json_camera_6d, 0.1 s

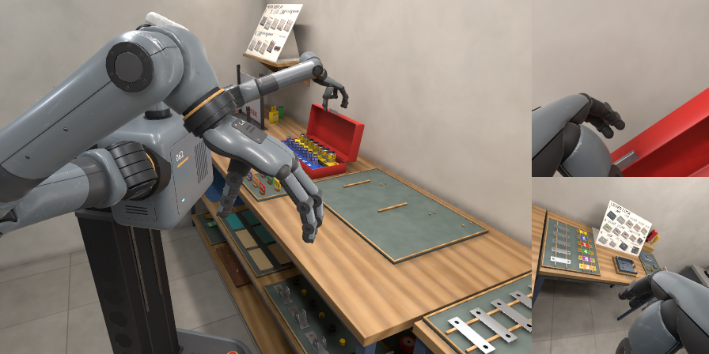R 2 48 496, 2 91 42, 97 9 -23, 96, tips 17 -13 122, 29 106 123, 6 107 125, -18 107 121. L 290 -297 1601, 8 90 44, -90 25 -35, 76, tips 17 -1 123, 28 -93 125, 6 -93 125, -13 -40 66. Base. Camera 1453, -2 -91 -42
{"right": {"position": [0.002, 0.048, 0.496], "rotation": [0.247, -0.413, 0.877, 0.969, 0.090, -0.230], "gripper": 0.096, "thumb": [0.017, -0.013, 0.122], "index": [0.029, 0.106, 0.123], "middle": [0.006, 0.107, 0.125], "ring": [-0.018, 0.107, 0.121]}, "left": {"position": [0.290, -0.297, 1.601], "rotation": [0.422, 0.365, -0.830, -0.903, 0.255, -0.347], "gripper": 0.076, "thumb": [0.017, -0.001, 0.123], "index": [0.028, -0.093, 0.125], "middle": [0.006, -0.093, 0.125], "ring": [-0.013, -0.040, 0.066]}, "base": [0.000, 0.000, 0.000]}

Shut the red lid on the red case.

{"right": {"position": [0.001, 0.049, 0.496], "rotation": [0.247, -0.413, 0.877, 0.969, 0.090, -0.230], "gripper": 0.096, "thumb": [0.017, -0.013, 0.122], "index": [0.029, 0.106, 0.124], "middle": [0.006, 0.107, 0.125], "ring": [-0.018, 0.107, 0.121]}, "left": {"position": [0.293, -0.282, 1.613], "rotation": [0.422, 0.367, -0.829, -0.902, 0.263, -0.343], "gripper": 0.076, "thumb": [0.017, -0.001, 0.123], "index": [0.027, -0.093, 0.125], "middle": [0.006, -0.093, 0.125], "ring": [-0.013, -0.040, 0.066]}, "base": [0.000, 0.000, 0.001]}
